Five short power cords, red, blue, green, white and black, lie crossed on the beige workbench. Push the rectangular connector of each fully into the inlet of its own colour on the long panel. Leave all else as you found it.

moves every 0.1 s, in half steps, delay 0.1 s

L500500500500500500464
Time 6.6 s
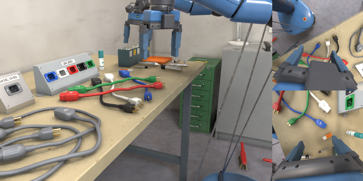C518 R499536534485599494409489541094e584494523 L514533438497600504408499461094e590499420

R501498503498500505500 L490504507497504501500
R504496511492502514500 L474508514494512504500
R506494516484504521500 L455516521487522505500
R503492519481504528500 L438520531481534507500
R503492519479504532500 L431522537475544511500
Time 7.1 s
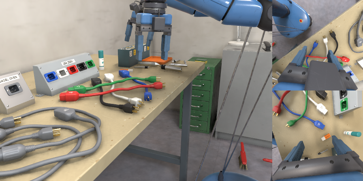C518 R499535536473595486412481544094e589496524 L507536442494600497404494474064e584501419

R503492519475506535500 L428524538472552514500
R503490519475506537500 L430524534470554513500
R504488520476506538500 L431522532470554513500
R506488520480506530500 L433520531470556513500
R508490521486504522500 L433520531469556515500
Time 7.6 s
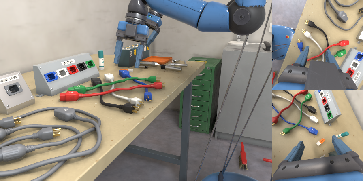C518 R500532542442576469424464554094e604501525 L487542452476594477405482527058e568503423

R506494516492502512500 L433522531469556515500
R503498508498500505500 L432524533470556513500
L430524534470556513500
R500500500 L425526534470556513500
L424528536472552514500
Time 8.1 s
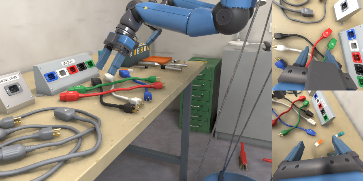C518 R501531545436569466428461557094e608502525 L468549462449581471436488576058e560503428

L426530537475546513500
L438530531481536509500
L451526522489524506500
L468518512497512503500
L488508501499504502500
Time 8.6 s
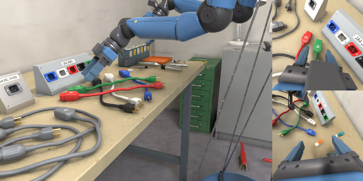C518 R501531545436569466428461557094e607502525 L451557471434571476467500594058e552502435

hold
hold
hold
L500500500
L498502499
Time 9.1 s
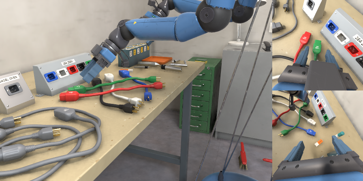C518 R501531545436569466428461557094e607502525 L450557471433570477468500595058e551502435

L493514497
L486526492
L483534490
L482536492
L484530493
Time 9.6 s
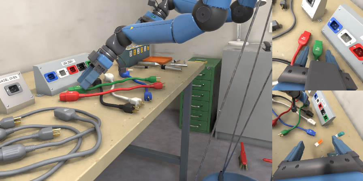C518 R501531545436569466428461557094e607502525 L447564469433570477467500595058e549502436

L487522494
L494510499
L500502500
hold
L501500498500498500460
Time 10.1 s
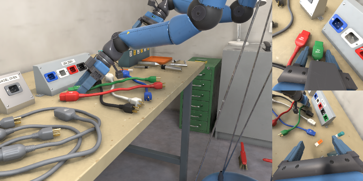C518 R501531545436569466428461557094e607502525 L445568468433570477467500595058e546501438

L500500500500498500460
L500500500500500500460
hold
L500498500500500500460
L502498501500500500461
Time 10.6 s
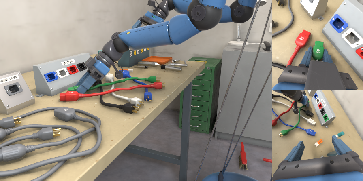C518 R501531545436569466428461557094e607502525 L445568468433571476467500594034e546501438

hold
L500500500
hold
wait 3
L512484508
L524468520501502498500
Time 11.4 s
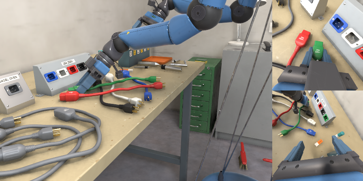C518 R501531545436569466428461557094e607502525 L445568468433571476467500594034e546501438

L531460538499512493500
L532456556499522487500
L529464566498528479500
L522472572498534475500
L516476571499538473500
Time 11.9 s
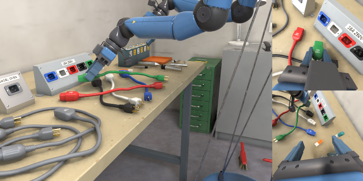C518 R501531545436569466428461557094e607502525 L453558480437577485481504598034e550502437

L515480568499538473500
L513482568499538473500
L513482568499538473500
L514482570501538474500
L511482573501536474500
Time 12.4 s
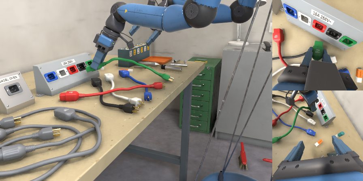C518 R501531545436569466428461557094e607502525 L457553499456590503519506598034e543499444

L505484572500532476500
L496488571498526479500
L489498554499516488500
L482504534
L489504515
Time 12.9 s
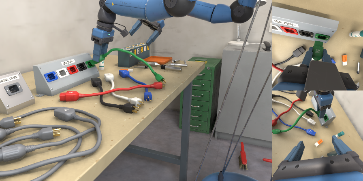C518 R501531545436569466428461557094e607502525 L458550518476597511545501589034e530492457

L497498503
hold
hold
hold
L497502501
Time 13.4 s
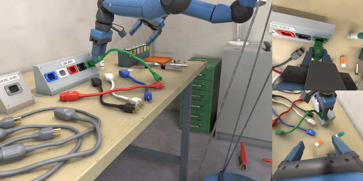C518 R501531544436569466428461557094e607502525 L456550520476596512545500589034e528490458

L494502504501502498500
L491502505
L489504504
L489506504
L487508505
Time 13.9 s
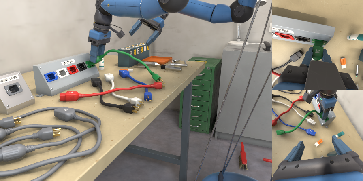C518 R501531545436569466428461557094e607502525 L454551521477597512546500589034e526489460

hold
hold
hold
L488506503
L481510507
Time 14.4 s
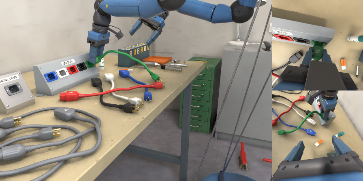C518 R502531544436569466428461557094e608502525 L453552522477597512546500589034e525488461

L479512508
L479512508
L476512509
L475514511
hold
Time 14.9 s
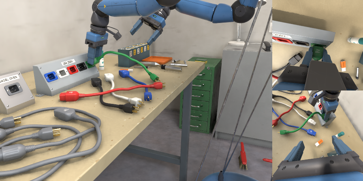C518 R502530544435569466428460557094e608502525 L451554523478597512546500589034e522484463

hold
L489504504
L496500498
L502496496
L506494496
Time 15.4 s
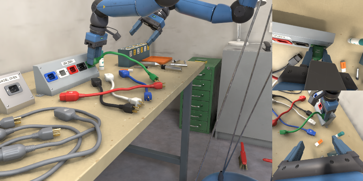C518 R501531545436569466428461557094e607502525 L451554523478597511546500589034e522485463

R503498497500500500500 L506492496
L506492496
hold
R503496497 L507492494
hold
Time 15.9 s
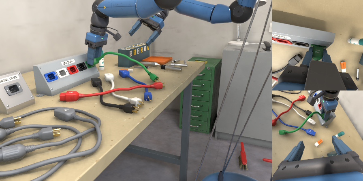C518 R501531545436569466428461557094e607502525 L451554523477597512546500589034e523486462

L503496497
L503496499
hold
hold
L500498500
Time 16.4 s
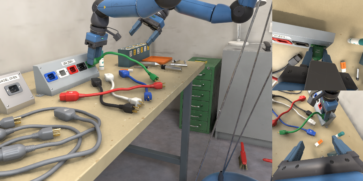C518 R501531544436569466428461557094e607502525 L451554523477597512546500589034e523486462

hold
L500498500500500500500
hold
L500498500500500500514
hold
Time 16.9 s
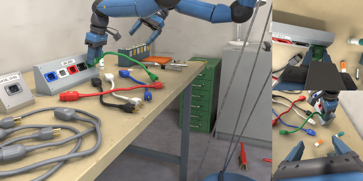C518 R501531545436569466428461557094e607502525 L451554523478597512546500589034e523485463

hold
hold
hold
hold
hold
L505486494
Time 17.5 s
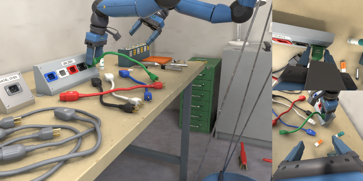C518 R501531545436569466428461557094e607502525 L451554523477597512546500589048e523485463

L514464484501498503500
L514450465501494507500
L508448440502490510500
L497462420502484514500
L486482404503478519510
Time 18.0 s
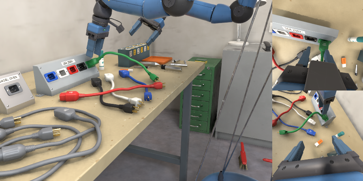C518 R501531545436569466428461557094e607502525 L453543513471595512540501591048e529492455

L482498395503476523500
L480506394502474525500
R500500500 L484512394504472526500
L490518397504470526500
L496524397504472526500
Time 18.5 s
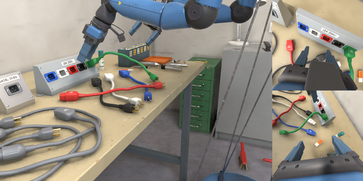C518 R501531545436569466428461557094e607502525 L448544484448585506516503599058e543500439

L501528397504474526500
L504532403503476523500
L506536410503480519500
L504538427502484514500
L502538448500490509500
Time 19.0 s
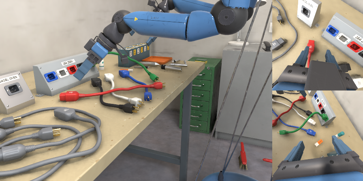C518 R501531544436569466428461557094e607502525 L448553458432573495493500600058e559503428

L500528471499496506500
L500512489499498502500
hold
hold
L500502500
L492512499
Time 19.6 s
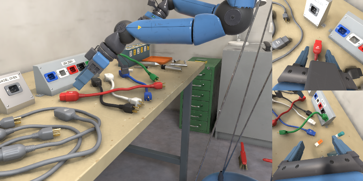C518 R501531545436569466428461557094e607502525 L448557452430571493490500599058e562504426

L486524498
L480532500
L478536499
L481532498
L486522498
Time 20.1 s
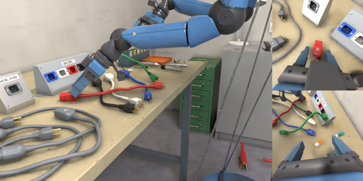C518 R501531545436569466428461557094e607502525 L444564452430571493490500599058e557503428

L494512499
hold
hold
L502500501500500500460
L500500500500500500460
L500500500500500500460
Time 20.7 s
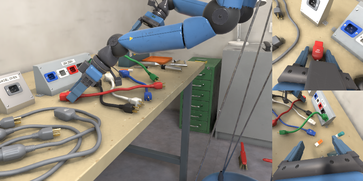C518 R501531545436569466428461557094e607502525 L442568452430571493490500599058e555503429

hold
L501498498500500500460
L501498498500500500460
L500500500500500500490
L500500500500500500490
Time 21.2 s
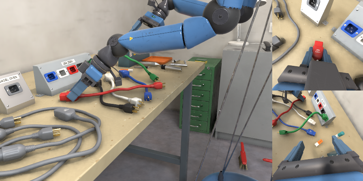C518 R501531545436569466428461557094e607502525 L442568452430571493490500599034e555503429

L500498500500500500490
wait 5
L506480505
L512462512500502500500
L515450531499510493500
L514448550497518483500
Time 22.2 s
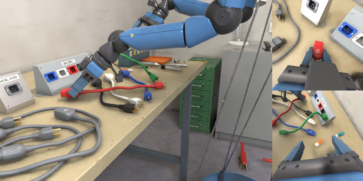C518 R501531545436569466428461557094e607502525 L443563453430571493491500600034e557503428

L511458564496526474500
L507470571496530470500
L505476572494532469500
L505480571494534469500
L504482570495534467500
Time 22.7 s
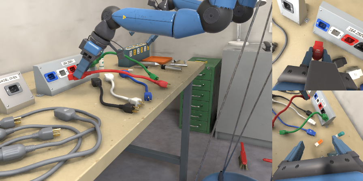C518 R501531545436569466428461557094e607502525 L446553470447585504515504599034e549502433

L501482571495532467500
L494484572497530472500
L487488567497524477500
L481496551498514486500
L479504532
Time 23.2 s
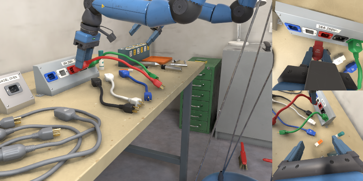C518 R501531545436569466428461557094e607502525 L446549489474596511543501590034e531496444

L487504514
hold
hold
hold
L500500500
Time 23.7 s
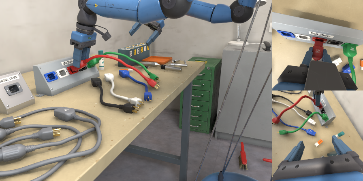C518 R501531544436569466428461557094e607502525 L443550494476596512545500589034e526493447

L497502501
L495502502501500498500
L494502504
L492504503
L489504504
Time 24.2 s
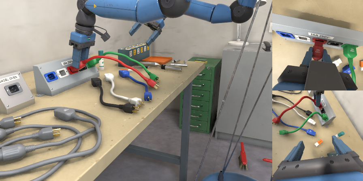C518 R501531545436569466428461557094e607502525 L442551494477597512545500589034e525492448

L489506506
L487506505
hold
hold
hold
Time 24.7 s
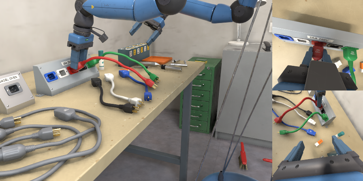C518 R502531544436569466428461557094e607502525 L440552495477597512545500589034e522491449

L488506503
L481510507
L479512508
L479512508
L476514509
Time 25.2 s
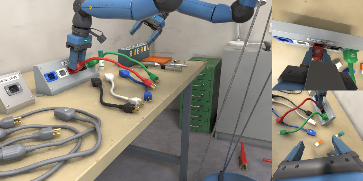C518 R502531544436569466428461557094e607502525 L439553496478597511546500589034e520489450

L474516510
hold
L481510507
R493504501 L489506504
L496500500
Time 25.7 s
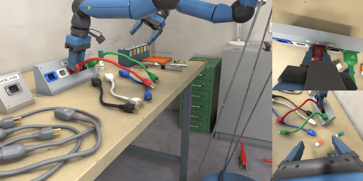C518 R502531544436569466428460557094e607502525 L438554497478597511545500589034e518488451

L501498498
L503496497
R502498501 L503494497
R504498500 L503494497
hold
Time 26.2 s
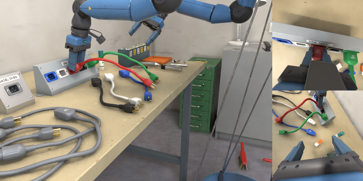C518 R501531545436569466428461557094e607502525 L438554497477597512545500589034e520489450

L504494495
L503496499500500500500
L502496501
hold
hold
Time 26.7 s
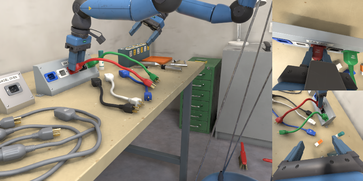C518 R501531545436569466428461557094e607502525 L438554497477597512545500589034e520489450

R500498500 L500498500
hold
hold
hold
L500498500500500500514
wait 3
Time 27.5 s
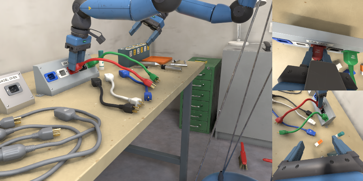C518 R501531545436569466428461557094e607502525 L438554497478597511545500589034e520489450

hold
hold
hold
L510488498501502503500
L523470493
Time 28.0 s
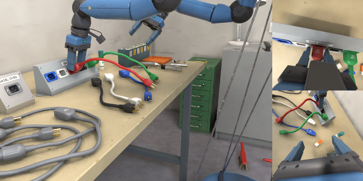C518 R501531545436569466428461557094e607502525 L438553497477597512546500589048e520489450

L538454498502508505500
L553446509505518509500
L569460518508528512500
L581482526510534516500
L586508528514538517500
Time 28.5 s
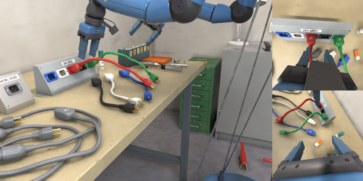C518 R501531545436569466428461557094e607502525 L452542498472594521560500580048e533496445

L584532527518538519500
L582548528520534518500
L578554531521532516500
L574552536522530514500
L570550540520526514500
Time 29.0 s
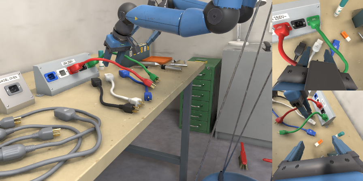C518 R501531544436569466428461557094e607502525 L475553506468583546583500556048e555503432

L556544541519520511500
L537536539515514507500
L519524526509508504500
L508510512
hold
